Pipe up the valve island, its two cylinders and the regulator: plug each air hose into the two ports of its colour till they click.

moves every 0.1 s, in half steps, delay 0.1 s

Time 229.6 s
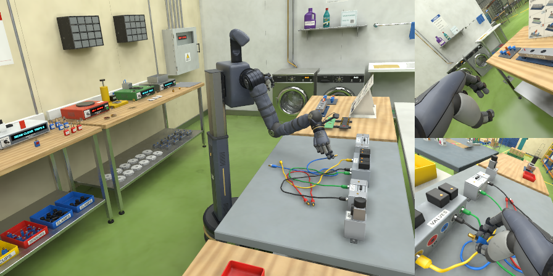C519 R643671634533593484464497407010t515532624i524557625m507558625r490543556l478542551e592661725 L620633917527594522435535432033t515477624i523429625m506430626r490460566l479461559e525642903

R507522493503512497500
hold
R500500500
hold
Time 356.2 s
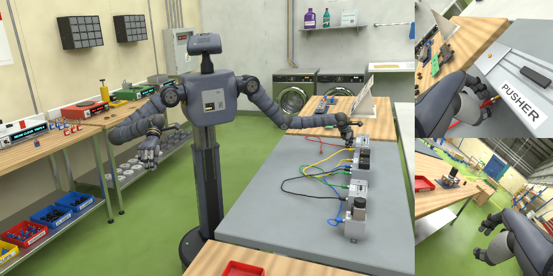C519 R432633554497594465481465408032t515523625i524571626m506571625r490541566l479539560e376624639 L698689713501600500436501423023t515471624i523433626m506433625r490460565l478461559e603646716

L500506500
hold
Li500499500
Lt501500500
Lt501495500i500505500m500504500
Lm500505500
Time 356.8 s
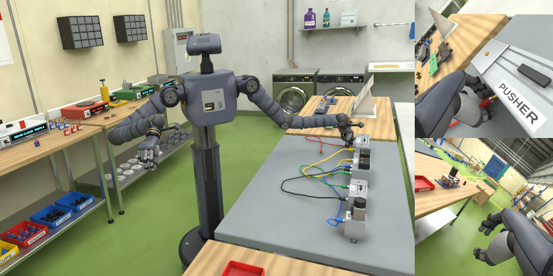C519 R432633554497594465481465408032t515523625i524571626m506571625r490541566l479539560e376624639 L698691713500600500436500423027t515474624i523433626m506432625r490460566l478461560e604645716

Lt500495500i500506500m500505500
L500504500t500496500i500507500m500505500
Lt500496500i500507500m500505500
Lt500496500i500507499m500505500
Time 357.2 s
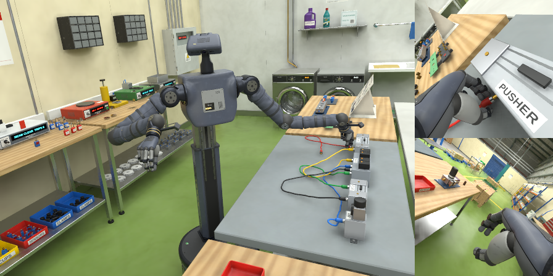C519 R432633555497594465481465408032t515523625i524571626m506571625r490541566l479539560e376624639 L698690713500600500436500423016t515469624i524438626m506438625r490460566l478461560e604645716

Lt500501500i500503499m500503500
Lt501489497i499507498m500504498r500500499l501500499
Lt502479492i498511496m499509495r500500497l501500497
Lt503470488i497515494m499512493
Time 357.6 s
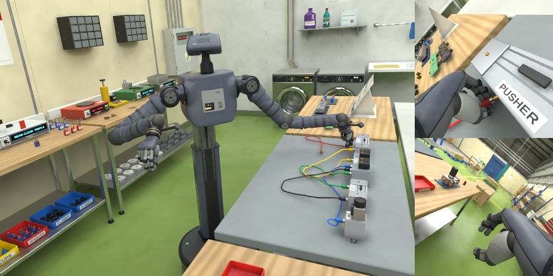C519 R432633554497594465481465408032t515523625i524571626m506571625r490541566l479539560e376624639 L698690713500600500436500423013t515469625i524441626m507441626r490460566l479461560e604645716

Lt503472488r500500497l501500497
Li497516494m499513494r500500497l501500497
L500500500t504472488
L497484500r500500497l500500498
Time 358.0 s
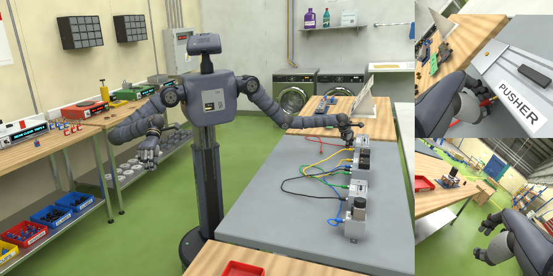C519 R432633555497594465481465408032t515523625i524571626m506571625r490541566l479539560e376624639 L698691713500600500436500423010t515467624i524442626m506441625r490460562l479461556e604645716

L496464504r500499497l500500498e499496517
L490438510499498496500
L482420516496494490500r500499498l500499498
L471422527489486483500
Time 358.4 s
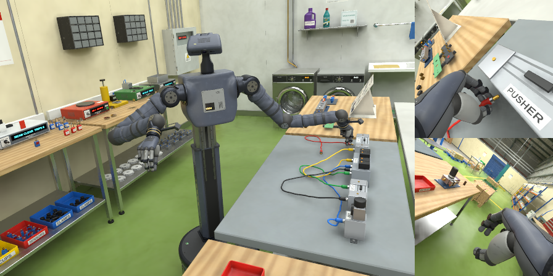C519 R433633554497594465481465408032t515523625i524571626m506571625r490541566l479539560e376624639 L697683714501600500437501423010t515466624i525442626m506441625r490460559l479461553e603645719

L463438534484480474500
L462470538481476468500r499499499l500499499
L466500537480476470500
L479522525482482475500
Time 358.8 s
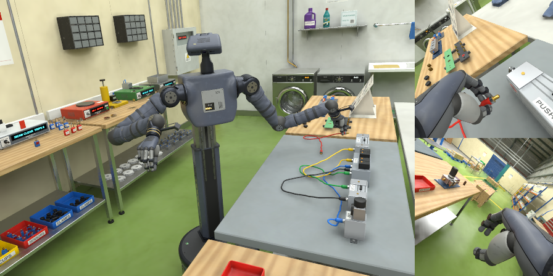C519 R432633554497594465481465408032t515523625i524571626m506571625r490541566l479539560e376624639 L691670720520597491448503415010t515466624i525442626m506441625r490459557l479460552e594651723

L491530511488488484500i496516493r500499499l500499499
L498522504
L500510500499498499500
L500502500
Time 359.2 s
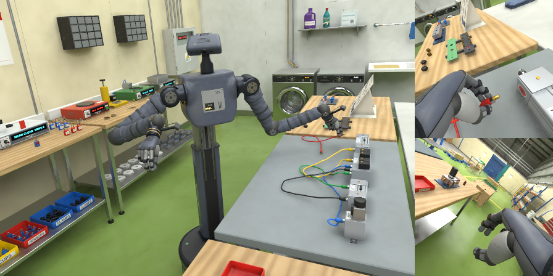C519 R432633554497594465481465408032t515523625i524571626m506571625r490541566l479539560e376624639 L688675724534593484457500410010t515467624i524442626m506441625r490458556l478458551e585656722

hold
L501500499501500501500
L514508495505498509500
L526516490508498517500
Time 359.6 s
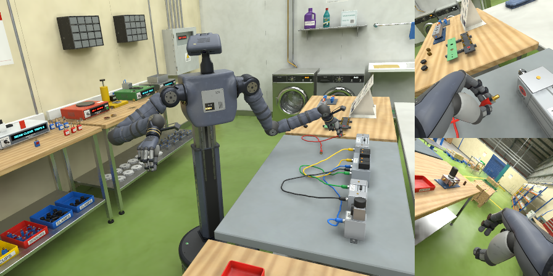C519 R432633555497594465481465408032t515523625i524571626m506571625r490541566l479539560e376624639 L688675723533593484457500410010t515467624i524442626m506441625r490458556l478458551e585656722

L532518487511498523500
L532516487510498526500
L527510488512498527500
L526506487512498527500
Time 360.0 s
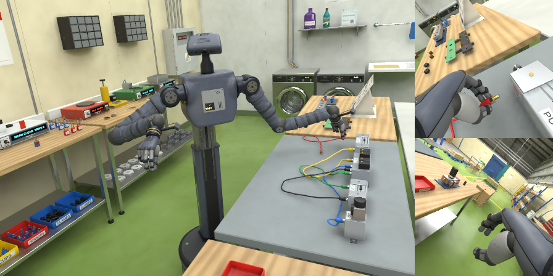C519 R432633554497594465481465408032t515523625i524571626m506571625r490541566l479539560e376624639 L694679721519598491459500409010t515467624i524442626m506441625r490458556l478458551e597650718

L527504485511498523500
L526502490508498514500
L514500495504500507500
hold
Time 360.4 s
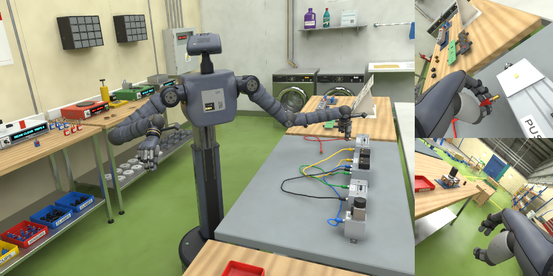C519 R432633554497594465481465408032t515523625i524571626m506571625r490541566l479539560e376624639 L699680719502600499460500408010t515467624i524442626m506441625r490458556l478458551e609641713

L500500500500500500500
hold
hold
L507498493499500501500
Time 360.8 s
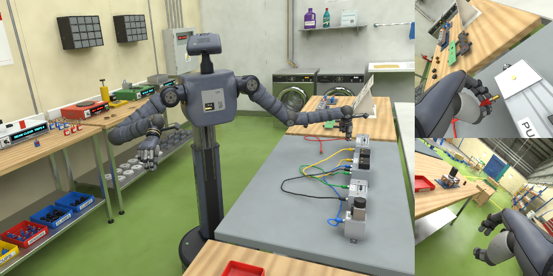C519 R432633555497594465481465408032t515523625i524571626m506571625r490541566l479539560e376624639 L700680719501600500460501408010t515467624i524442626m506441625r490458556l478458551e610640712

L513498491500498503500
L516498491
L517500492
L516500491
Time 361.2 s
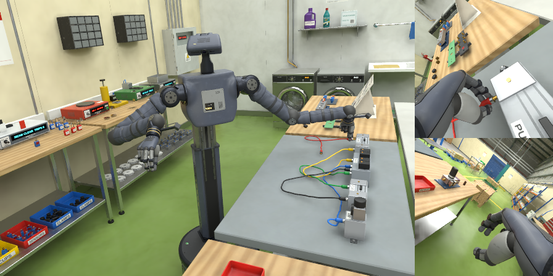C519 R432633554497594465481465408032t515523625i524571626m506571625r490541566l479539560e376624639 L702680717500600500461500408010t515467624i524442626m506441625r490458556l478458551e612638710

L516498488
R500500500 L518498484t506473488r500499500
L520498481499502499500
L516498482
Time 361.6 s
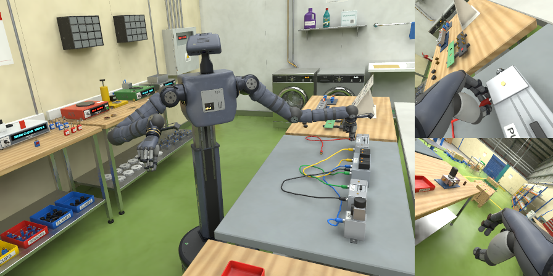C519 R432633555497594465481465408032t515523625i524571626m506571625r490541566l479539560e376624639 L704680716499600500461500408010t514466624i524442626m506441625r490457556l478458551e615634708

R501500499
hold
Lt506473489
R503502494 Lt504480493i498513495m500510495
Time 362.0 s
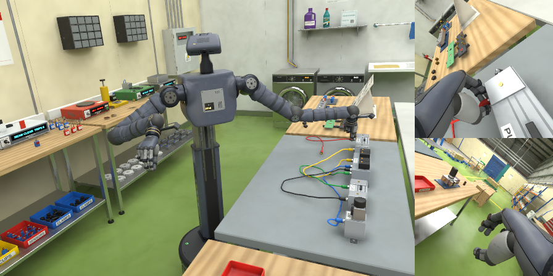C519 R432633555497594465481465408032t515523625i524571626m506571625r490541566l479539560e376623639 L705680716499600501461500408010t512466623i524441626m506441625r490457556l478458551e616633707

L506498492499502499500t502493498i499505498m500504498
L500500497497500497500t501501500i500499500m500499500
L491502503489504483500t501503500i500499500m500499500
L484504507477506464500t501504500i500498500m500498500e430572551
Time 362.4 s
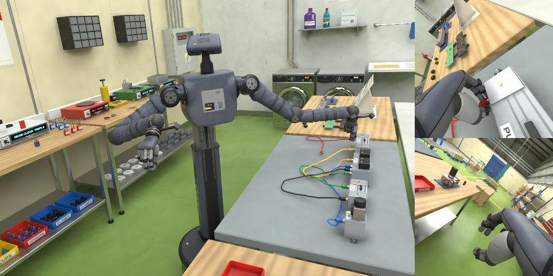C519 R432633555497594465480465408032t515523625i524571626m506571625r490541566l479539560e376623639 L705680715501600499461500408013t511466623i524438627m506438626r490457556l478458551e615634707

R501500499 L476506512468508451500t500505500i499498499m500497499
L473506515464510444500t502504501i499496499m500497499r500502503l500502504
R500500500 L474506516464510438500i499498498r500503504l500501503
L477506516464508435500t502501501i500499499r500502506l501502506
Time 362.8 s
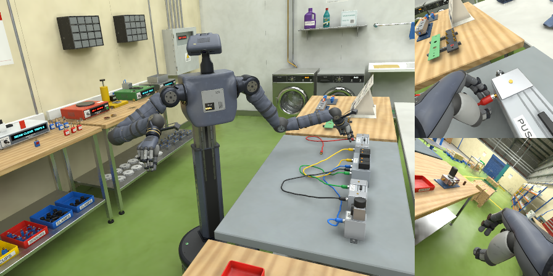C519 R432633555497594465480465408032t515523625i524571626m506571625r490541566l479539560e376624639 L702681716536590475453494412022t513471624i523434626m506435625r490458558l478459553e597650717

L478508515467506435500t502500500i500501500r500501503
L480510511468506434500r500500502l500500503
L480512508468506434500m500501500r500500502l500500502
L478514509470504438500
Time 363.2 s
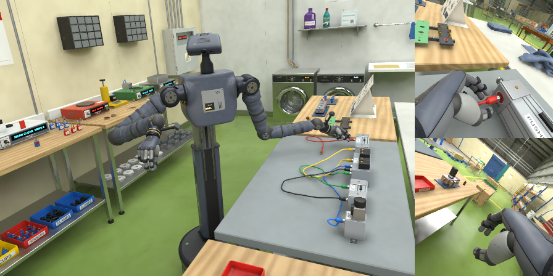C519 R432633555497594465480465408032t515523625i524571626m506571625r490541566l479539560e376624639 L699681718570554454447497416023t515472624i523434625m506434625r490460562l478460557e574661720

L484510507480502461500r500500502l501501502
Lr500500502
Lr500500502l501500502
L501502499500500500500
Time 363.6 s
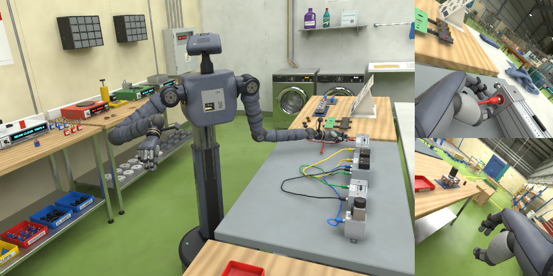C519 R432633554497594465481465408032t515523625i524571626m506571625r490541566l479539560e376624639 L697682719579531448445500417022t515472624i523434626m506435625r490460565l479461559e565664720

Lr500500501l500500501
R499500501 L500500497t500497500i501505500m500504500
L503500497t500496500m500505500
L504500499501502499500i500506500m501505500
L506500500t500496500i500506500m501505500l500500499
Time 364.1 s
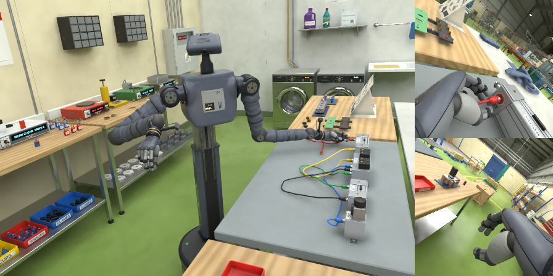C519 R432633555497594465481465408032t515523625i524571626m506571625r490541566l479539560e376624639 L697682719579531448445500417017t515469624i524438626m506438625r490460566l479461560e565664719

Lt500497500i500506500m500505500
L504500499t500497500i500506500m500505500
L506500497t500496500i500506500m500505500
R501500499 L506498497t500496500i500506499m500505499
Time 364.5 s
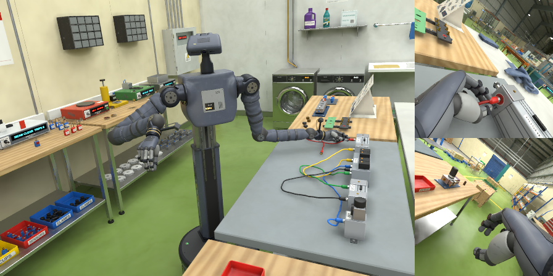C519 R432633555497594465481465408032t515523625i524571626m506571625r490541566l479539560e376624639 L697682719579531447444501417006t515466624i524445626m506444626r490460566l479461559e566663720

L507496496t500496500i500503499m500506499
L512496492t500496500i499500499
L513494491499500499500t500495500m500506500
L516492488t501492497i499504499m499504498
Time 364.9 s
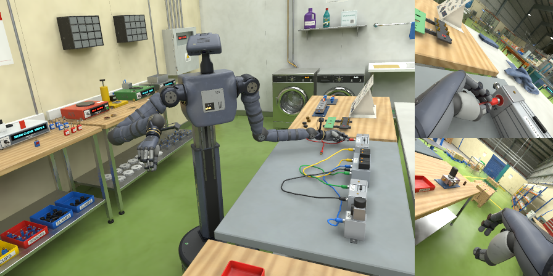C519 R432633555497594465481465408032t515523625i524571626m506571625r490541566l479539560e376624639 L698682719579531447444500417000t515463625i524449625m507448626r490460566l479461559e567663720

R501500499 L520492487t501491497m499505498r500500499l500500499
Lt501490497i499505499r500500498
hold
hold
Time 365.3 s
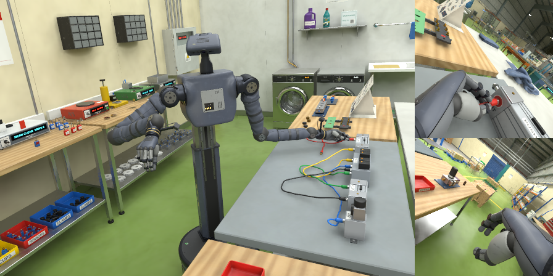C519 R432633555497594465481465408032t515523625i524571626m506571625r490541566l479539560e376624639 L699681719579531447445500417000t514463625i524450625m506449625r490460565l479461558e568663719

hold
L520498487l500499499
L524498488
L529496484
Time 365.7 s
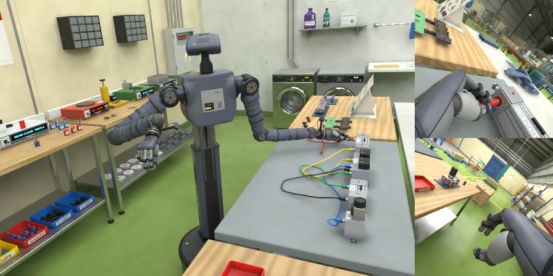C519 R432633555497594465481465408032t515523625i524571626m506571625r490541566l479539560e376624639 L699681719579531448445500417000t514463625i524450625m506449626r490460564l479461558e568663719

L535496479
L538496476
L535496476
L538498476
